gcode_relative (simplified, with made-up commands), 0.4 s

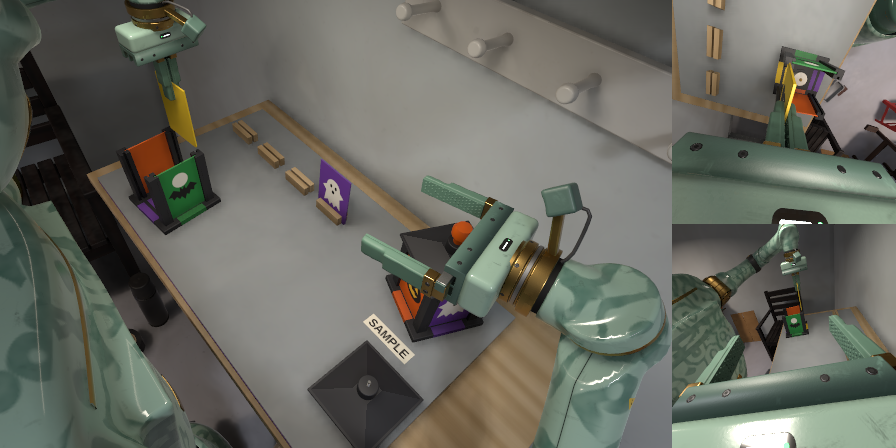R 435 -113 353, -19 98 -10, 98 19 -3, 110. L 398 391 259, -1 -1 -100, -99 -10 1, 2. Base. Camera 162 -286 695, 46 47 -76, 76 -65 6

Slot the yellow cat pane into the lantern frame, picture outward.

T2 G91 G1 X-2.3 Y5.9 Z-6.4 A0.6 B-0.4 C0.4 S0.0
